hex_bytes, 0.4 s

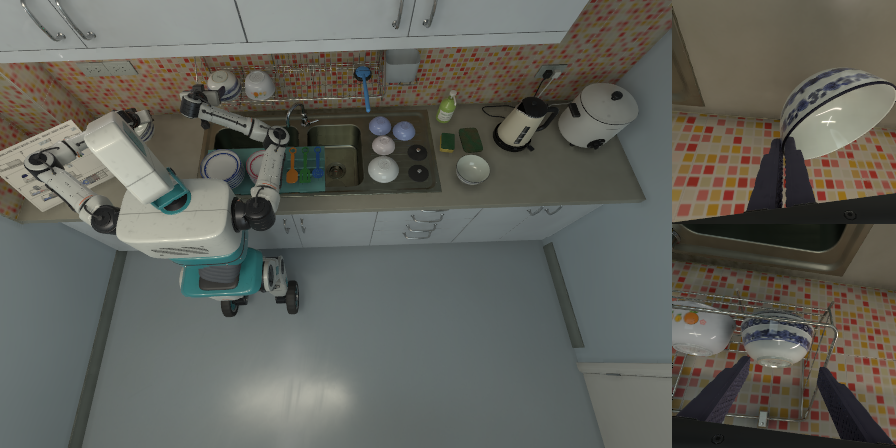R -520 974 1001, -7 54 84, -100 -4 -6, 87. L -882 1162 1018, -16 74 66, -95 7 -31, 5. Base. Camera 1350, -2 92 39, 100 2 0

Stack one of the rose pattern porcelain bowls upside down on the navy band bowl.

992962678594850B245207B56A7529B2A8A8475FFF800800800
